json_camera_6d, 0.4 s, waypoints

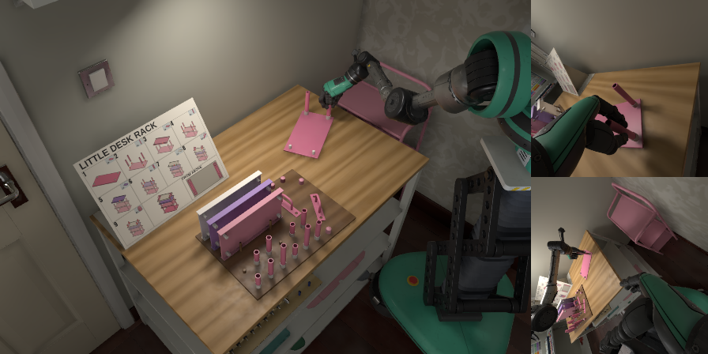R 783 -253 1437, -86 46 -23, -25 2 97, 96, tips 15 -12 123, 21 106 124, 4 106 125, -13 107 122, -28 104 102. L 243 -273 1705, -5 68 73, 99 -4 10, 6, tips 15 -35 124, 24 -55 125, 7 -57 125, -10 -43 56, -22 -42 51. Base. Camera 1152, -1 -68 -74
{"right": {"position": [0.783, -0.253, 1.437], "rotation": [-0.448, -0.888, -0.102, -0.253, 0.016, 0.967], "gripper": 0.096, "thumb": [0.015, -0.012, 0.123], "index": [0.021, 0.106, 0.124], "middle": [0.004, 0.106, 0.125], "ring": [-0.013, 0.107, 0.122], "little": [-0.028, 0.104, 0.102]}, "left": {"position": [0.243, -0.273, 1.705], "rotation": [-0.099, -0.734, 0.672, 0.994, -0.040, 0.103], "gripper": 0.006, "thumb": [0.015, -0.035, 0.124], "index": [0.024, -0.055, 0.125], "middle": [0.007, -0.057, 0.125], "ring": [-0.010, -0.043, 0.056], "little": [-0.022, -0.042, 0.051]}, "base": [0.000, 0.000, 0.000]}

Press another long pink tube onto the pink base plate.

{"right": {"position": [0.783, -0.254, 1.438], "rotation": [-0.450, -0.887, -0.100, -0.248, 0.016, 0.969], "gripper": 0.096, "thumb": [0.015, -0.012, 0.123], "index": [0.021, 0.106, 0.124], "middle": [0.004, 0.106, 0.125], "ring": [-0.013, 0.107, 0.122], "little": [-0.028, 0.104, 0.102]}, "left": {"position": [0.243, -0.264, 1.715], "rotation": [-0.099, -0.735, 0.671, 0.994, -0.040, 0.102], "gripper": 0.000, "thumb": [0.018, -0.062, 0.113], "index": [0.022, -0.044, 0.120], "middle": [0.006, -0.043, 0.117], "ring": [-0.010, -0.041, 0.057], "little": [-0.021, -0.041, 0.051]}, "base": [0.000, 0.000, 0.000]}
